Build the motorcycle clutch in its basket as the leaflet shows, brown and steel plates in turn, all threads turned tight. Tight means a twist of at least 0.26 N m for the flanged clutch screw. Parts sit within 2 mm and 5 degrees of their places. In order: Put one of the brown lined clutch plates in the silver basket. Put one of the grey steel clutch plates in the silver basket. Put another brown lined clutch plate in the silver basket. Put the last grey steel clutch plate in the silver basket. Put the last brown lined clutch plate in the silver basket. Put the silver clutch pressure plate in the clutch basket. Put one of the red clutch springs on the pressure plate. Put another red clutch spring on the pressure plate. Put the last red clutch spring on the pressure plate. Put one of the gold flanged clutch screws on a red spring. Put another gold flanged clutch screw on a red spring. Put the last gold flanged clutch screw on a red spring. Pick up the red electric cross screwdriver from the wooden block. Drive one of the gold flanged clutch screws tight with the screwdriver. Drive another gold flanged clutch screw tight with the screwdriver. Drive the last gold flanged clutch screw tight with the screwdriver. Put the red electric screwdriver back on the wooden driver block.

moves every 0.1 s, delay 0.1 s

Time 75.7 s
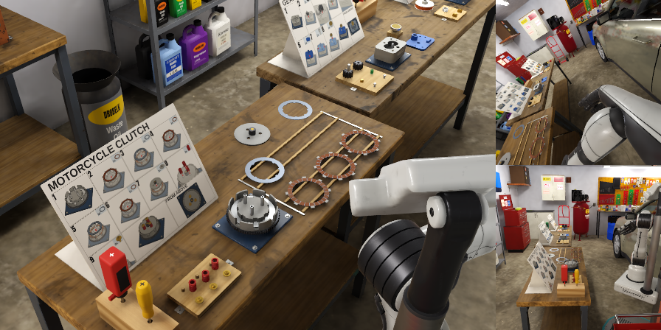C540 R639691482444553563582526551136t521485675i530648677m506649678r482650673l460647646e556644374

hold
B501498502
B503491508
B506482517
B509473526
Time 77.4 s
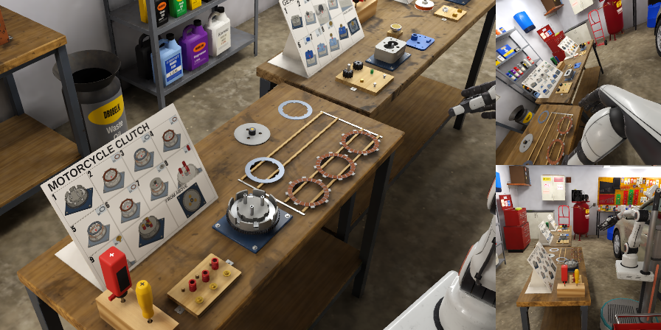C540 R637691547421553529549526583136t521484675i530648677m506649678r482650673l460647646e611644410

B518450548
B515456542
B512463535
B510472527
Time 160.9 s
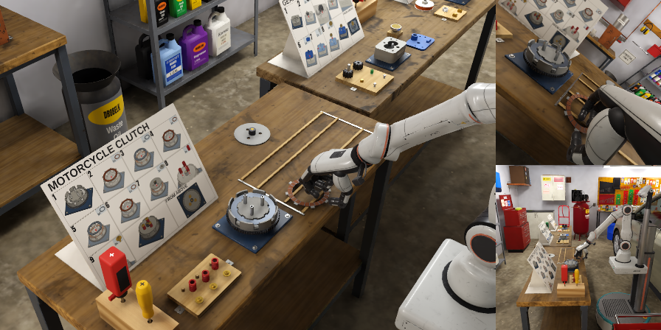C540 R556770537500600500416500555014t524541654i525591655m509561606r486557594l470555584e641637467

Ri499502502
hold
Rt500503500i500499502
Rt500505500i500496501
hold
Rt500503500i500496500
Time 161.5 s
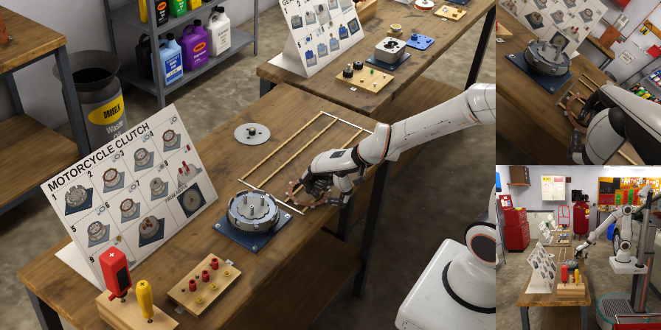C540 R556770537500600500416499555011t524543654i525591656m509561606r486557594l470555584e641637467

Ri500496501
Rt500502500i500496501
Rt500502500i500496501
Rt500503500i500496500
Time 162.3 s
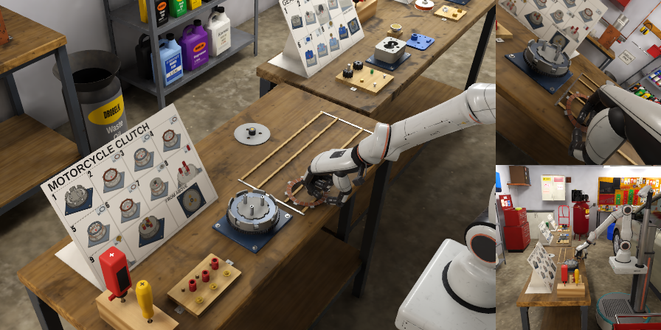C540 R556770537500600500416500555003t524548655i525583656m509561606r486557594l470555584e641637467

Rt501510496r500500496
Rt501511496m500500495r500500496l501501496
Rt502512495i502489495m500500495r500500496l501501496
Rt502513495i502488495r500500496
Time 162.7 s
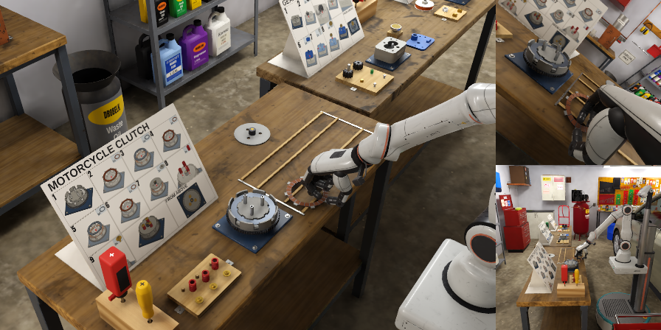C540 R556770537500600500416500555002t524548655i526583656m509561600r486557589l470556580e641637467

Rt502513494m500500496r500501496l500501497
Rm500500496r499501497l502498502
Ri502488494l501498502
hold
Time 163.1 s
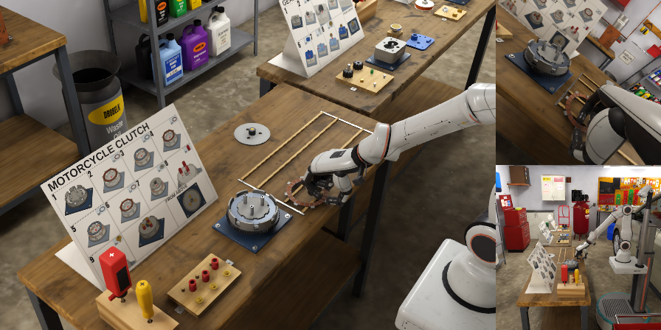C540 R556770537500600500416500555003t524548655i526583656m509561595r486558585l470557577e641637467

Rl502499502
hold
Rl502499502
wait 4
R501499500
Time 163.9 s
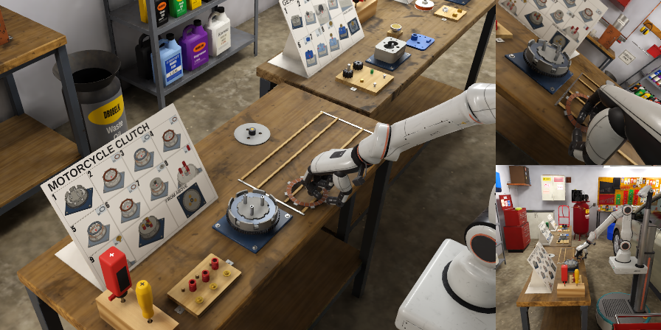C540 R556770537500600500416500555002t524548655i526583656m509561593r486558585l471554580e641637467

R501497500
R501493500
R500491500
R500489500
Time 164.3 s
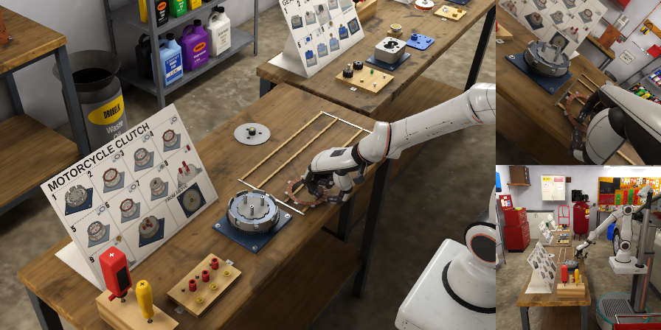C540 R556768537500600500416500555002t524548655i526583656m509561593r486558585l471554580e642637466

R500489500
R501488500
R501490500
R501493500
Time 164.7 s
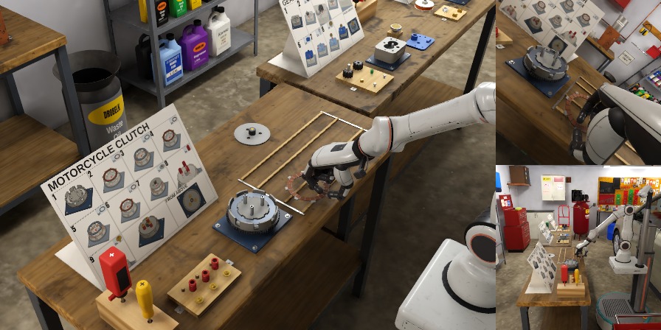C540 R556764537500600500416500555002t524548655i526583656m509561593r486558585l471554580e644637464

hold
hold
hold
R499488500
R497476498
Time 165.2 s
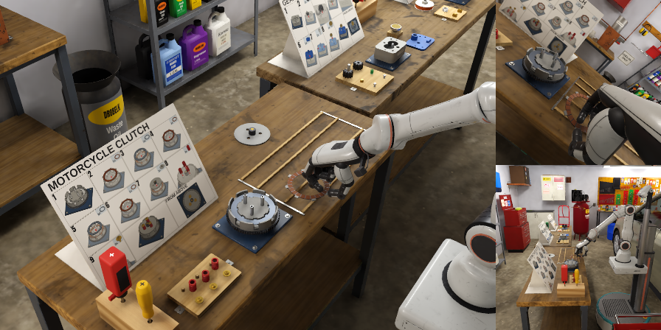C540 R556763537500600500416500555002t524548655i526583656m509561593r486558585l471554580e645637463

R489469492500500500500
R480471485499500499500
R470477480499501499500
R466485476499501499500
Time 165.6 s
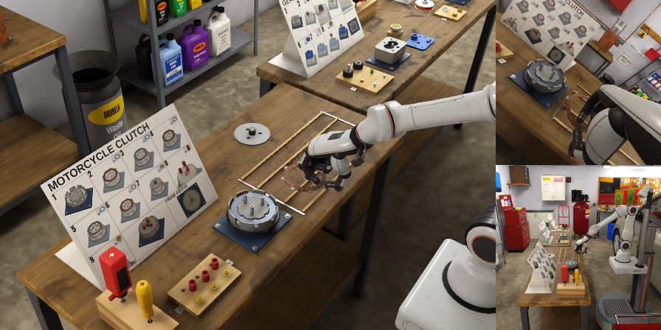C540 R551751534500600500417500555002t524548655i526583656m509561593r486558585l471554580e650638459

R464489474498501499500
R464489474
R464489475498501500500
R465489475
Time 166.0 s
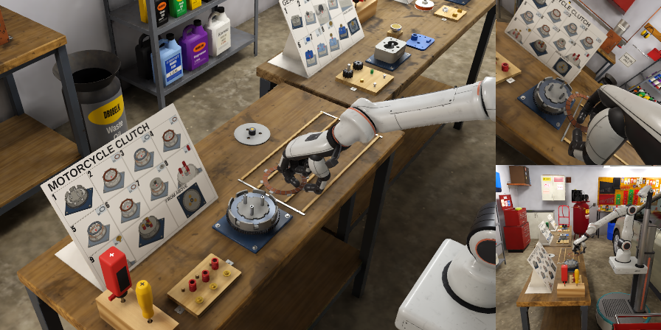C540 R538746524503600499418503557002t524548655i526583656m509561593r486558585l471554580e647638463

R464489475499501499500
R467493476499501499500
R475507482
R486521490498500501500
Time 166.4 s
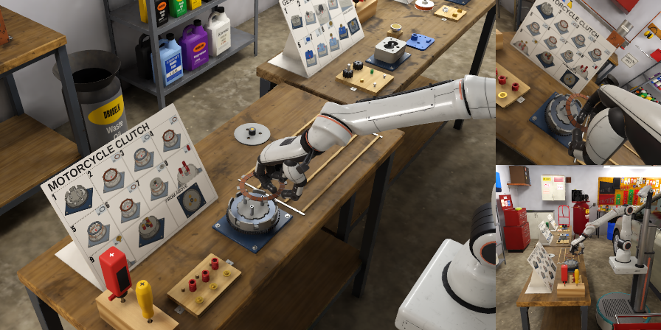C540 R520742512505600497419505558002t524548655i526583656m509561593r486558585l471554580e639638466

R495525496
R500522499
R502513500
hold
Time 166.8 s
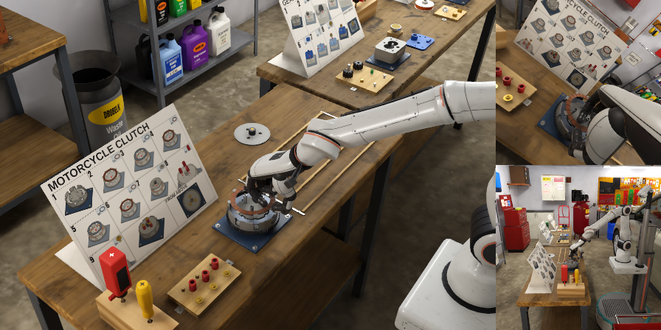C540 R516751509505600496419506558002t524548655i526583656m509561593r486558585l471554580e632638468

hold
hold
hold
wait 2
R502499501
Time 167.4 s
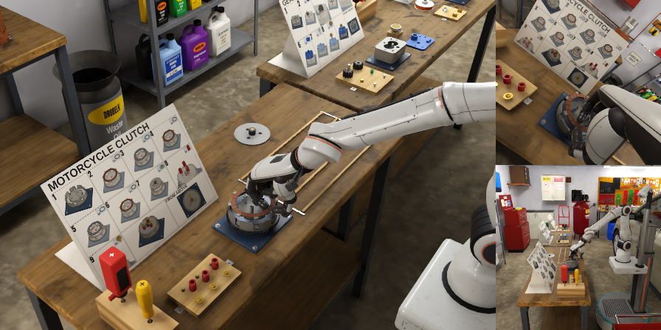C540 R517752509504600496419506558002t524548655i526583656m509561593r486558585l471554580e632638468

hold
hold
hold
R501504500501500500500
R501508500
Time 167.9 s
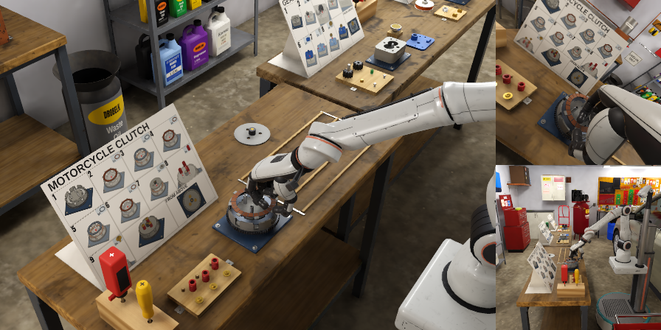C540 R517752509504600496419506558002t524548655i526583656m509561593r486558585l471554580e632638468

R501510500
R501509500
R501505500
R501502500l500498502
